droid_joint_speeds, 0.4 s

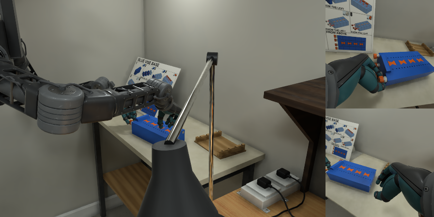R joints 72 54 -81 91 90 -43 19, 609 -184 144, -14 35 -93, 93 36 0, 20, tips 15 29 124, 24 64 125, 6 64 125, -10 40 66. L joints 11 26 -26 111 23 -65 76, 535 104 54, 10 -66 -75, -89 -40 23, 10, tips 15 -29 124, 16 -64 126, 7 -44 74, -10 -41 66. Torso joints 429. Base. Camera 271 -1178 595, 29 89 -34, 95 -31 0

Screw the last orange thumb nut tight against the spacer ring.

[0.00, 0.00, 0.00, 0.00, 0.00, 0.00, 0.00, 0.78, 0.000, 0.000, 0.000, 0.000, 0.000, 0.000, 0.000, 0.000, 0.000, 0.000, 0.000, 0.000, -0.40, -0.04, -0.11, 0.18, -1.21, 0.72, 0.11, 1.00, 0.003, -0.021, -0.006, 0.002, 0.024, -0.007, 0.001, 0.000, -0.006, 0.000, 0.000, -0.007, 0.000, 0.000, 0.000, 0.000]
